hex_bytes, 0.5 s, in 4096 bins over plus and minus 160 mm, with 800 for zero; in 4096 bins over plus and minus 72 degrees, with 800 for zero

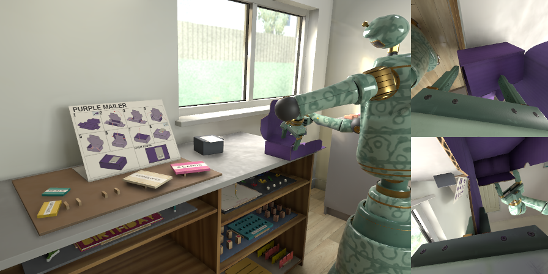R 490 295 1581, -75 5 -66, 66 3 -75, 3. L 424 351 1360, -3 91 42, -38 -40 83, 90. Base. Camera 440, 0 23 97, 100 -1 0

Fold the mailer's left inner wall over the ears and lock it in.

800800800800800800FFF7F480987993487A82A2F5800800800
